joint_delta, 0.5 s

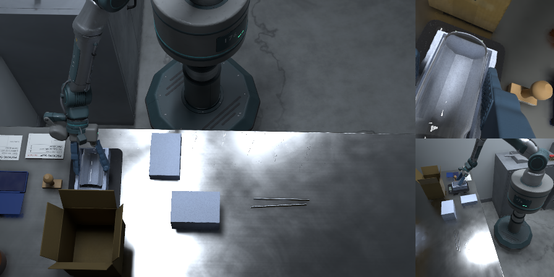R joints 87 59 95 -67 -29 -153, 175 -696 86, 47 -52 -71, -68 -73 9, 75. Torso joints 238. Camera 908 -843 1758, -29 28 -92, 69 72 0

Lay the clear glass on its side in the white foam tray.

R503471518479503522502
